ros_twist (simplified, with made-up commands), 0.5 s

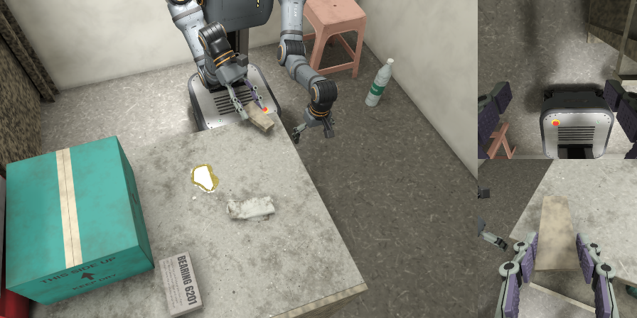R 584 -131 820, 74 26 -62, 34 -94 0, 47. L 596 97 598, 0 0 -100, 0 -100 0, 106. Camera 1212 -388 1590, -52 18 -84, 32 95 1

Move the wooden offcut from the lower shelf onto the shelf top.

right_twist: {linear: {x: 0.000, y: 0.005, z: -0.022}, angular: {x: 0.00, y: 0.00, z: 0.00}}
right_gripper: {position: 0.038}
left_twist: {linear: {x: 0.000, y: 0.000, z: 0.000}, angular: {x: 0.00, y: 0.00, z: 0.00}}
left_gripper: {position: 0.106}
